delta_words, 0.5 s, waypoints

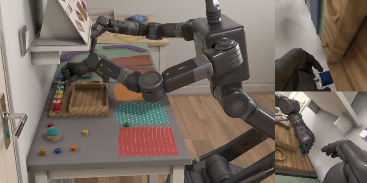R -256 569 1927, -22 82 -53, -32 -57 -75, 96, tips 15 -12 123, 21 106 124, 4 106 125, -13 107 122, -28 104 102. L -339 648 1685, -77 60 -21, 27 0 -96, 22, tips 14 -21 124, 15 -73 125, 7 -43 74, -10 -40 65, -21 -39 58. Base. Camera 1478, 0 38 93, 100 0 0

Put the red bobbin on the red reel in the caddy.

R right 0 tipaway 0t500500500 L right 38 up 33 near 2 tipright 1 open 1t500500500i500500500m500500500r500500501l500500501 B500500500
